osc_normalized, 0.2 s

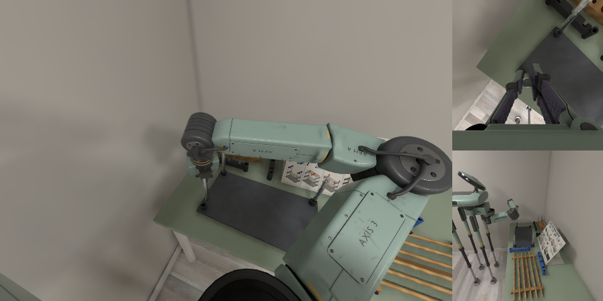R 538 224 214, 27 21 -94, 62 -79 1, 15. Base. Camera 236 29 624, 72 26 -64, 34 -94 0

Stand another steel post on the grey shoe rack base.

[-0.090, 0.037, -0.021, 0.000, 0.000, 0.000, 1.00, 0.000, 0.000, 0.000]
